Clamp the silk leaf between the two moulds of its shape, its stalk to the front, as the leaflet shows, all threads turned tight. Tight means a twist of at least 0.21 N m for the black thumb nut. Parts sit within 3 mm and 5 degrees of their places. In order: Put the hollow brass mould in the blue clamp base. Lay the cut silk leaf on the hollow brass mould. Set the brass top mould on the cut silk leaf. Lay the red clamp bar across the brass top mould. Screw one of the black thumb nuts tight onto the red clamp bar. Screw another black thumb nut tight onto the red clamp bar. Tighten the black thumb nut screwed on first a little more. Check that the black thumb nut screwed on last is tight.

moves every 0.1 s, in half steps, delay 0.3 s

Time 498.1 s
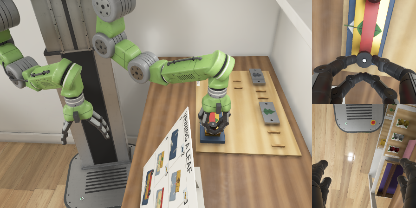C537 R423667428500600500599500512126t518426647i518574647m482574647r482426647e365626474 L537671434500600500600500499022t519519645i518481646m482494645r482503646e476630477

L497492503500504500500i503545471
L497492503500512500500i503545471
L494494503501518499500i503545471
L497494503501514499500i503545471
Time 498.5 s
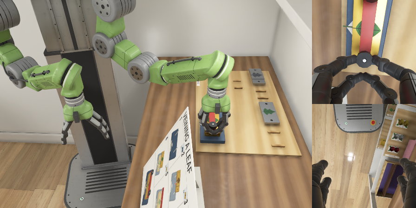C537 R423667428500600500599500512126t518426647i518574647m482574647r482426647e365626474 L536671434500600500600500496022t519519645i518481646m482494645r482503646e476630477

L497494503i504545471
Li504545471
Li504545471
L497492503500504500500i504545471
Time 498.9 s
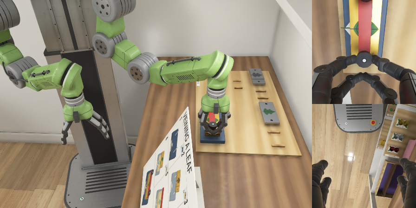C537 R423667428500600500599500512126t518426647i518574647m482574647r482426647e365626474 L536671434500600500599500488022t520519645i518481646m482494645r482503646e476631477

L497492503500512500500i504545471
L496494504501518499500t498470484i504545470
Li504545470
Li504545470
Li504545471
Li504545471
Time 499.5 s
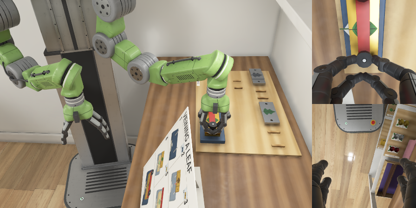C537 R423667428500600500599500512126t518426647i518574647m482574647r482426647e365626474 L536671434500600500598500482022t520519645i518481646m482494645r482503646e476631477

L499492501500504500500i504545471
L496492501500512500500i504545471
L494494503501518499500i504545470
L496494501501514499500i504545470
Li504545471
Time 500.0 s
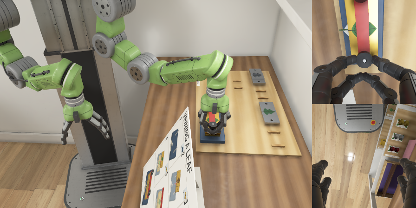C537 R423667428500600500599500512126t518426647i518574647m482574647r482426647e365626473 L536671434500600500598500481022t519519645i518481646m482494645r482503646e476631477

L497492503500504500500i504545471
Li504545470
Li504545470
L499494501501504499500i504545470
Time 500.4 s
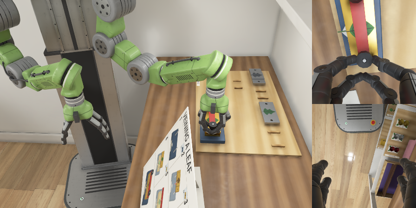C537 R423667428500600500599500512126t518426647i518574647m482574647r482426647e365626473 L535671434500600500596500474022t519519645i518481646m482494645r482503646e476631477

L497494503501512499500i504545470
L496492504500518500500i504545470
L497494503i505545470
L499494501501506499500i505545470
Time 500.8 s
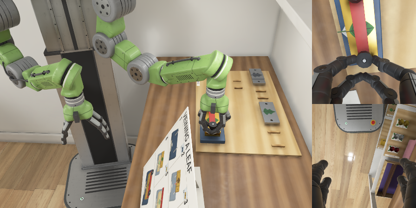C537 R423667428500600500599500512126t518426647i518574647m482574647r482426647e365626474 L535671434500600500596500471022t519519645i518481646m482494645r482503646e476632477

Li505545470
Li505545470
L499494501500504500500i505545470
L497492503500510500500i505545470
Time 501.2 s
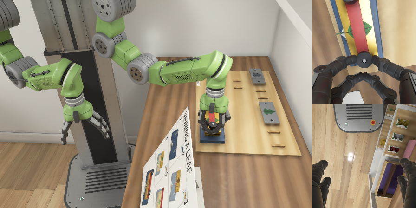C537 R423667428500600500599500512126t518426647i518574647m482574647r482426647e365626473 L535671434500600500594500466022t519519645i518481646m482494645r482503646e476632477

L496492501500514500500i505545470
L497494503501512499500i505545470
Li505545470
Li505545470
Li505545470
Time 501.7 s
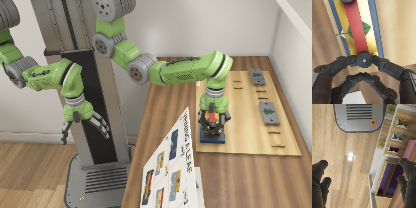C537 R423667428500600500599500512126t518426647i518574647m482574647r482426647e365626473 L535671434499600500593501462022t519519645i518481646m482494645r482503646e476632477

Lt499477489i503536480m500534477r500465475
Lt500492497i502514495m500513494r500487493
Lt500501500i500500501m500500501r500500501
Lt500501500i500499500m500499500r500501500
Lt500501499i500499499m500499499r500501499
L497498503500502500500t500502500i500499499m500499499r500501499
